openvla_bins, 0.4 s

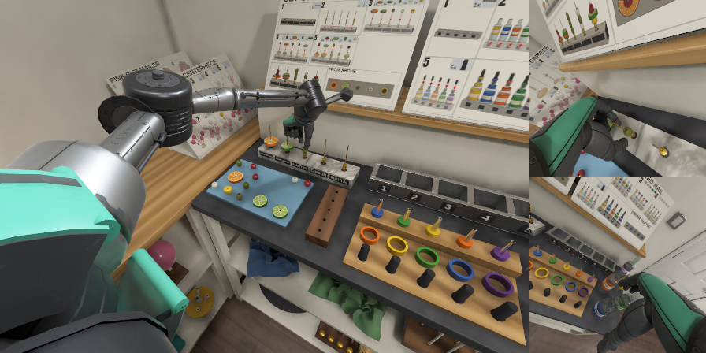R 402 91 197, 9 75 66, 65 -54 53, 96, tips 15 -12 123, 21 106 124, 4 106 125, -13 107 122, -28 104 102. L 125 -107 739, 16 73 67, 29 61 -73, 12, tips 14 -28 124, 16 -66 126, 6 -43 72, -10 -41 64, -22 -39 58. Base. Head 41 35. Camera 515, -9 -75 -66

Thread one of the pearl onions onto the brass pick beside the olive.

128 128 128 128 128 128 255 128 128 128 128 128 128 128 128 128 128 128 128 128 128 128 104 163 99 128 128 128 32 128 128 128 128 128 128 128 127 129 128 129 129 128 128 128 128 128 128 128 128
